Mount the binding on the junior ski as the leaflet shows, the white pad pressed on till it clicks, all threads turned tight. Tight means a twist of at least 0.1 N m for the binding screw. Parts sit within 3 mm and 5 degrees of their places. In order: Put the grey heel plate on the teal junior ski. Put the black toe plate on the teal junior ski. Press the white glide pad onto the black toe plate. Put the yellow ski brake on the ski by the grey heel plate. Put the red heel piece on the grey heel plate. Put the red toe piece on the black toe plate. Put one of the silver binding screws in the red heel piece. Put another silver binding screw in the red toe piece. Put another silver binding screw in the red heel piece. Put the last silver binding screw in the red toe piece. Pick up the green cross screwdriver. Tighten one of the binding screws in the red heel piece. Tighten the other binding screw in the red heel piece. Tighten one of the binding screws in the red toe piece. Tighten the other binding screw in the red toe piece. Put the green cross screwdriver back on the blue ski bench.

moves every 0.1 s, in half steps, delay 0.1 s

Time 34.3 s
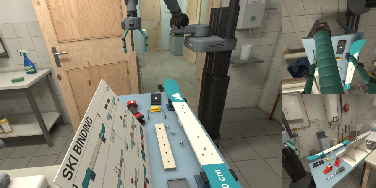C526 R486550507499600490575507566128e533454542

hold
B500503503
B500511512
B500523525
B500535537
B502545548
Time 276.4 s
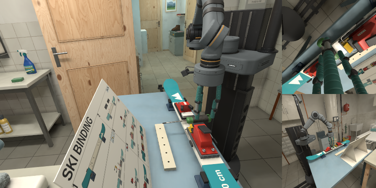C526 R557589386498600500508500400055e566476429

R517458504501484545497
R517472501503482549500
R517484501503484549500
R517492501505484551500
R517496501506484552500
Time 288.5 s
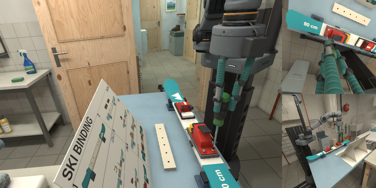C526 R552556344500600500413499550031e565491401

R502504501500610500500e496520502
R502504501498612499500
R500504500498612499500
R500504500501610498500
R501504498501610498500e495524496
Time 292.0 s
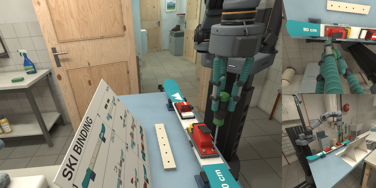C526 R552556344500600500410500545031e565488401

R503500500500386500500
R500500500500386500500
R500498500501386498500
R502500501501386498500
R502500501500386500500
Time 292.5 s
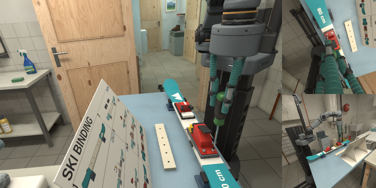C526 R552556344501600501418501443031e566485401

R500500503500394500500e500500503
R499504502500434500500
R497508500500484500500
R500506500500544500500
R501504498500590500500
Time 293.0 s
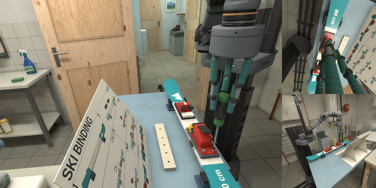C526 R552556345500600500444500417031e566485402

R500504497500612500500
R500504497500616500500
R498504499500616500500e496510502
R498504499500616500500
R498504499500616500500
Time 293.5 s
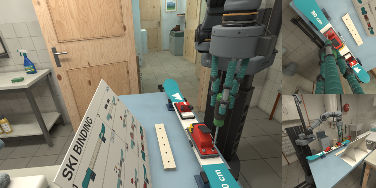C526 R552556344500600501400500507031e566487401

R500504500500616500500e494512501
R500504500500616500500
R500504500500616500500
R500504500500618500500
R500504500500616500500e495516503
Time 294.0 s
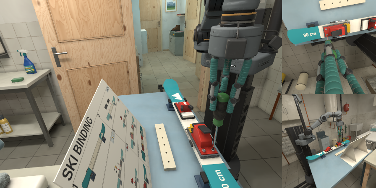C526 R552556345500600501459500591031e565489401

R500504500500616500500
R500504500500616500500
R501504498502616501500
R501504498502616501500e497524497
R500504500499616502500
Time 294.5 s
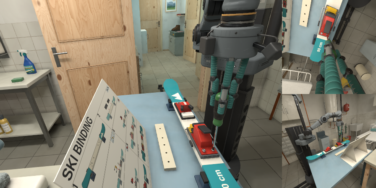C526 R552556345500600501560499580031e564493400

R500504503499616502500
R500504500500618500500
R501504498500618500500
R501504498502616501500e500526497
R501504498502606501500
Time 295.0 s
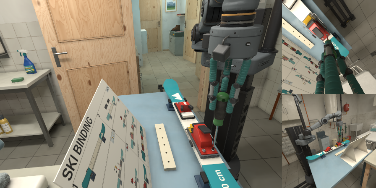C526 R552557345500600501599500485031e563499400

R500504500500568500500
hold
hold
R500504500500502500500
hold
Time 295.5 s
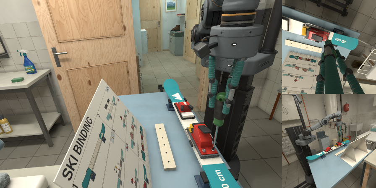C526 R552557345500600500590500457031e563500400

hold
R500498497
R500496497500492500500
R498494499500452500500
R500496500498408499500
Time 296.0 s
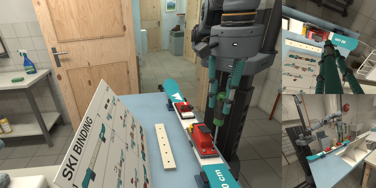C526 R552556345500600501593500462031e563500399

R500496500498390499500
R498498499498388499500e501484506
R498500499498386499500
R498500499498386499500
R500500500498386499500
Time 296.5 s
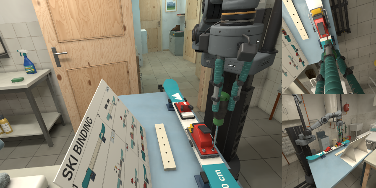C526 R552556345500600500580499560031e563495401

R500498500500386500500
R501498498500386500500
R500500497500386500500e504490498
R501500498498386499500
R500500500498386499500
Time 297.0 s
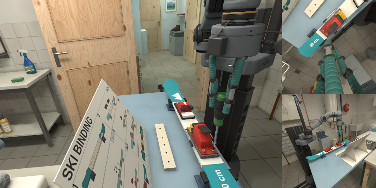C526 R552556344500600501485499599031e565490401

R500498500498386499500
R501498498500386500500
R501500498500386500500e503496497
R503500500501386498500
R500500503501386498500
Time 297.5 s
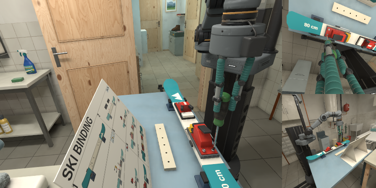C526 R552556344500600500403500524031e565487401

R500500500500386500500
R502500501498386499500
R502500501498386499500
R500500500500386500500e502500501
R500500500500394500500
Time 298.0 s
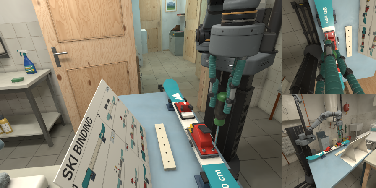C526 R552556344500600500432500427031e566485401

R500504500500434500500
R500508500500484500500
R500508500500544500500
R500504497500590500500
R500504497500612500500
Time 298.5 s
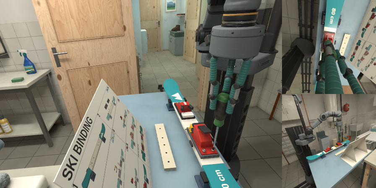C526 R552557345500600500437500423031e566485401

R500504497500616500500e496510502
R498504499500616500500
R498504499500616500500
R498504499499616502500e496508502
R498504499499616502500
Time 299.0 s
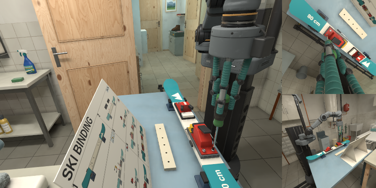C526 R552557344500600501402500518031e566486401

R498504499499616502500
R498504499500618500500e495514503
R498504499500616500500
R498504499499616502500
R500504500499616502500
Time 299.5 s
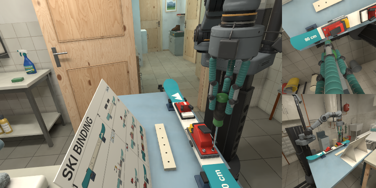C526 R552557344500600501468499595031e565489401

R498504499499616502500e495518503
R498504499500616500500
R498504499500616500500
R500504500499616502500
R500504500499618502500e496520502
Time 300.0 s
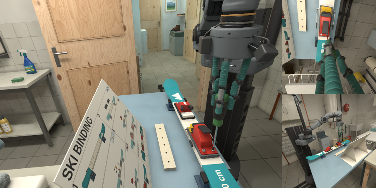C526 R552557345501600501568499573031e564492401

R500504500499616502500
R500504500500616500500
R501504498500616500500e495530493
R501504498502608501500
R501504498500570500500
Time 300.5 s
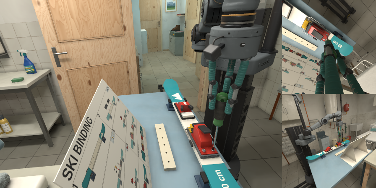C526 R552557345500600501597500476031e563498400

R500504500
hold
R498504499500502500500
hold
hold
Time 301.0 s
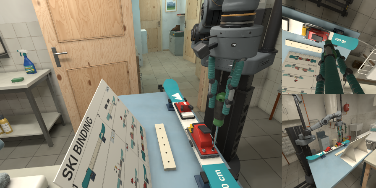C526 R552557345500600501590500457031e563500400

R500500500
R498496499500492500500
R498494499500452500500
R500496500498410499500
R500498500497390500500
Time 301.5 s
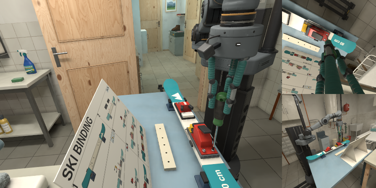C526 R552556345500600501598500480031e563498400

R498498499498388499500
R498498499500386500500
R500500497500386500500
R500500500498386499500e500492503
R500498500498386499500
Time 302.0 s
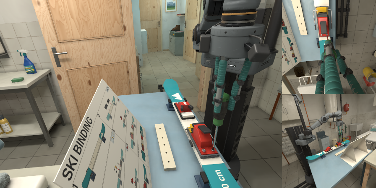C526 R552556344500600501565499576031e564492401

R500498500498386499500
R500500497498386499500
R501500498500386500500
R501500498500386500500
R500500500501386498500
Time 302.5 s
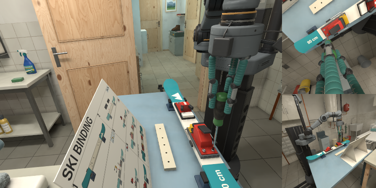C526 R552556344500600500455500589031e565488401

R500500500501388498500e503494497
R502500501500386500500
R503500500498386499500
R503498500498386499500
R500500500500386500500e501500498
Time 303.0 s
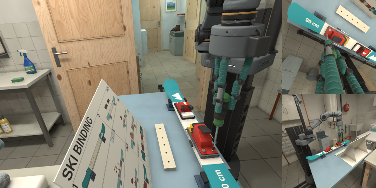C526 R552556344500600500401500514031e566486401

R500500500500386500500
R500500500501386498500
R502500501501386498500
R502500501500394500500
R500504500500434500500
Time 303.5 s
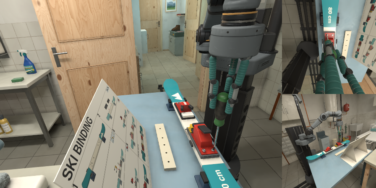C526 R552556344500600501447501415031e566484401

R500508500500484500500
R500506500500544500500
R498506499500590500500
R498506499500612500500e493512502
R500506497500616500500
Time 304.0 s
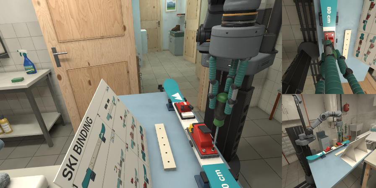C526 R552556344500600501416501446031e566485401

R498506499499616502500
R498506499499616502500
R497506497500616500500
R497506497500616500500e494512501
R498504499500616500500
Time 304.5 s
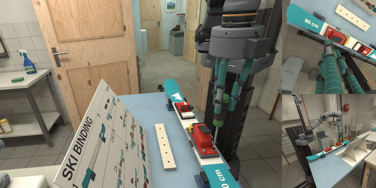C526 R552557344500600501408500538031e566486401

R498504499499616502500
R498504499499616502500e495514503
R498504499499616502500
R498504499499616502500
R497504500500616500500
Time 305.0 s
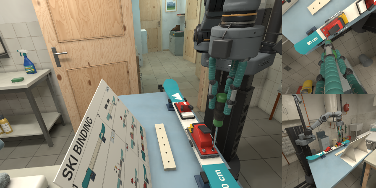C526 R552557345500600501500499600031e565489401

R498504499500616500500e494516501
R500504500499616502500
R500504500500616503500
R500504500499616502500e496522502
R498504499500616500500
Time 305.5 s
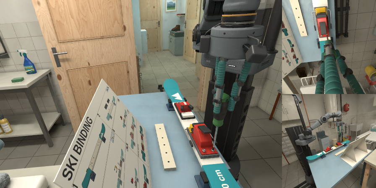C526 R552557345500600501588500548031e564493401

R498504499500616500500
R500504500500616500500
R501504498500608503500
R501504498499568502500
R498504499500526500500
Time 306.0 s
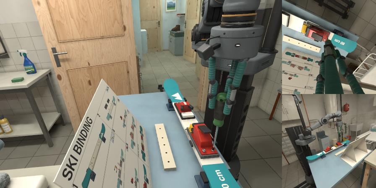C526 R552557345500600501592500461031e563497400

R498504499
hold
hold
R500500500
R498496499500492500500
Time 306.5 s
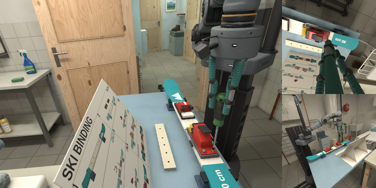C526 R552557345500600501590500457031e563497400

R498494499498454499500
R498496499498410499500e501488506
R500498500498390499500
R500500500500386500500
R498498499498386499500
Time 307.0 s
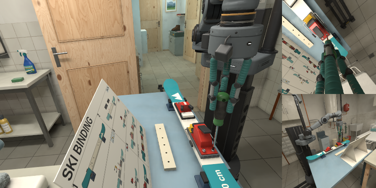C526 R552556345500600501595499532031e564494401

R498500499498386499500
R498498499498386499500
R500500500498386499500e500492500
R501500498500386500500
R500500500500386500500
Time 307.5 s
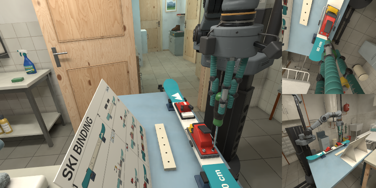C526 R552556344500600501517499599031e564490401

R501498498498388499500
R501498498498388499500
R500500500498386499500
R500500500500384500500
R501500498500386500500e503500497
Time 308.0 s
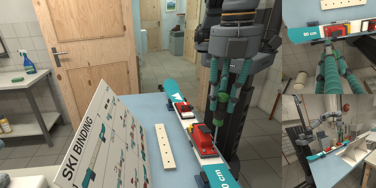C526 R552556344500600500422500562031e565486401

R501500498500386500500
R500500500498386499500
R502500501498386499500
R503500500500386500500
R503500500501386498500
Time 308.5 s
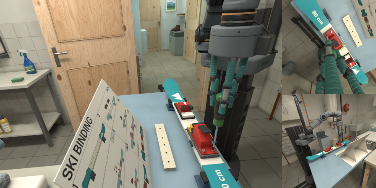C526 R552556344500600500408500462031e566485401

R500500500501386498500
R499500502498394499500
R500504500498434499500
R500508500500484500500
R500506497500544500500e496510499
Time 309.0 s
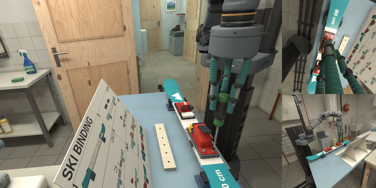C526 R552557345500600501456501410031e566483401

R500504497499590502500
R498504499499612502500
R498504499499616502500
R497504497500616500500e493512502
R497504497500616500500
